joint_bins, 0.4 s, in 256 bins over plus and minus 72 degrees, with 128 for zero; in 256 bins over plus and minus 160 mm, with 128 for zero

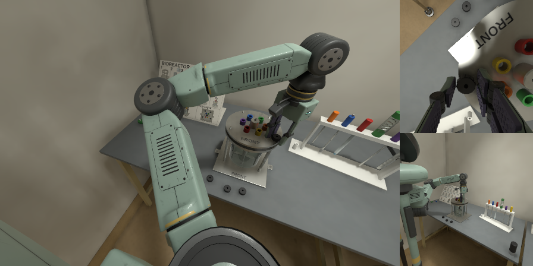R joints -47 106 68 110 67 104 152, 640 -79 1005, 0 0 -100, 65 76 0, 33. Torso joints 619. Base. Head 22 45. Camera 232 30 1351, 66 26 -70, 37 -93 0

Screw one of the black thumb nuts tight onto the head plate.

124 140 135 128 120 117 50 71 127 128 128 128 128 128
